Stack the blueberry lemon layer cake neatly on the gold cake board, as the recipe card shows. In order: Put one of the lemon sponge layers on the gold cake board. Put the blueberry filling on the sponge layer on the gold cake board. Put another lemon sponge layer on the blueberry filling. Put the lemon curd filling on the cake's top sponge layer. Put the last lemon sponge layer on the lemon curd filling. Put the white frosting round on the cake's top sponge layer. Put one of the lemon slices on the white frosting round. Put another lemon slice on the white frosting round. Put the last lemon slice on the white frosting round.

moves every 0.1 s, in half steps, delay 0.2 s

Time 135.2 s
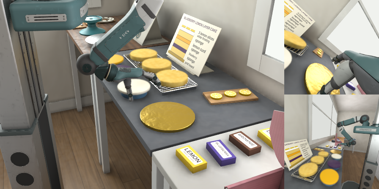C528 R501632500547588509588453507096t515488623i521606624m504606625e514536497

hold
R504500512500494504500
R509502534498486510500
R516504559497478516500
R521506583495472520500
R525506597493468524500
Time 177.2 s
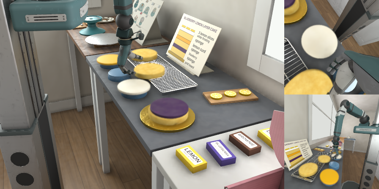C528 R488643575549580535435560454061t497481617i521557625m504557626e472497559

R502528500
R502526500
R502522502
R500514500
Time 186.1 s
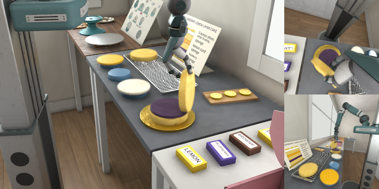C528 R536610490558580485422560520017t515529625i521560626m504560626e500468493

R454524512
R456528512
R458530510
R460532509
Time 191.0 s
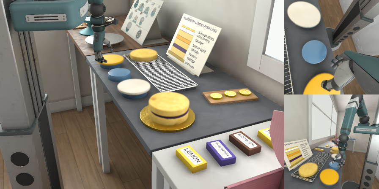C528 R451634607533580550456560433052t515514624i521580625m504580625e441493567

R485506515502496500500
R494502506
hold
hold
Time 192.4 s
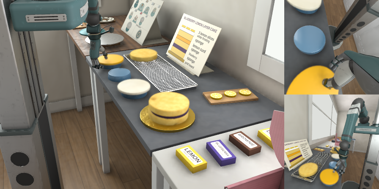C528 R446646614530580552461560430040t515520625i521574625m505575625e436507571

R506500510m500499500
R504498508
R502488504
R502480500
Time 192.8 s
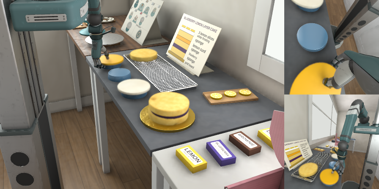C528 R448647616530580552461560430037t515521625i521573625m505573625e437509571

R502484500
hold
hold
Rm499500500
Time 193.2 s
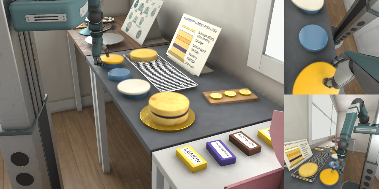C528 R448644617530580552461560430037t515521625i521573625m505573625e438506571

R498500498t500506500i500494500m499495500
R496502494t500512500i500488500m500488500
R494504490t500512500i500488500m500488500
R494504490t500503500i500496500m500498500
R496502492t500505499i500496499m500499500
R498498496t500507498i500495498m500498499
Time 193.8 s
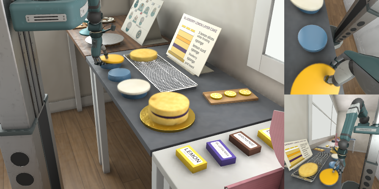C528 R447645616530580552461560430018t515531625i521563626m504563625e437506571

R498496498
R500494500
R500494500
R502494500
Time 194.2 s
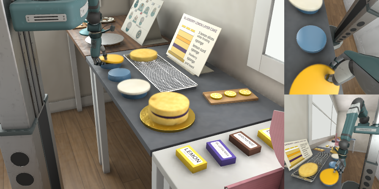C528 R447645615530580552461560430013t515533624i521560625m504562625e437506571

R502492502
R502490502
R502486504
R504476506
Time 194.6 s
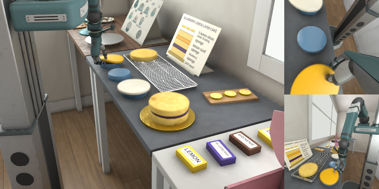C528 R447643615530580552461560430012t515534624i521560625m504562625e437505571

R506462508
R508450512
R509442516
R513428524m500499500
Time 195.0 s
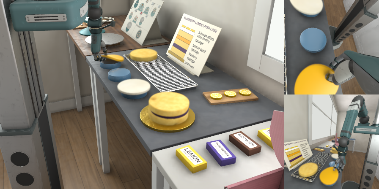C528 R448638616530580552461560431010t515535624i521559624m504561625e437501570

R517412531
R519412523500502500500
R518424505i500497500m500499500
R525442477500504500500t500503499
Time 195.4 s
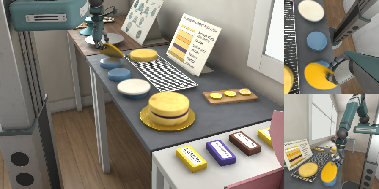C528 R450623622530580552461560430009t515536623i521559624m504561625e439490567

R536460449500508500500m500498499
R547472426500512500500t500504499i500496499
R553476412500514500500
R555478406500516500500
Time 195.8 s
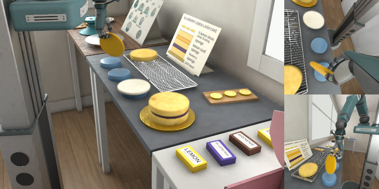C528 R456610617531580551458560432010t515535624i521559625m504561625e442478561

R555480406500518500500
R555480408498520500500t501505499
R555482408498520500500
R553484408500522500500
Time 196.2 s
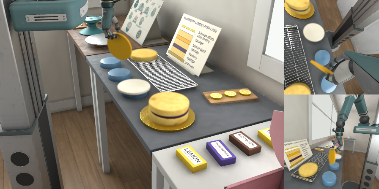C528 R468605598537580548451561437010t515535624i521559625m504561625e449468553

R553486406500524500500
R555490406500526500500m500498500
R555494406500526500500
R555494408498528500500
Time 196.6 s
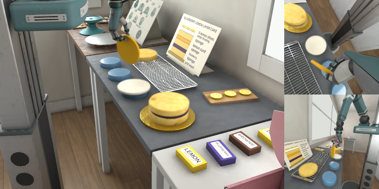C528 R480602577544580541441560446009t516535624i521559625m504561625e458461544

R555496408498530500500t500505499
R553498408500532500500m500497499
R553500408500532500500i499496499
R555500408500534500500
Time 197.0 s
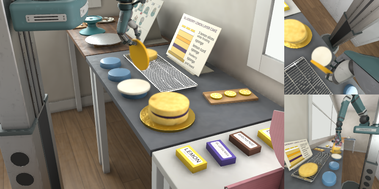C528 R493601557552580531431560459009t516535624i521559625m504560625e468457534

R557498408500534500500t500506498
R555498408500534500500i500495498
R555500408500536500500
R555500408500536500500
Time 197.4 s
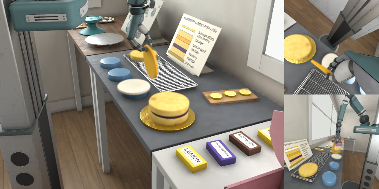C528 R505601536558580517423560477009t516536624i521559625m504560625e478456523

R557498410500534500500i500495499
R557498410500534500500
R557500410500532500500
R553500414500530500500
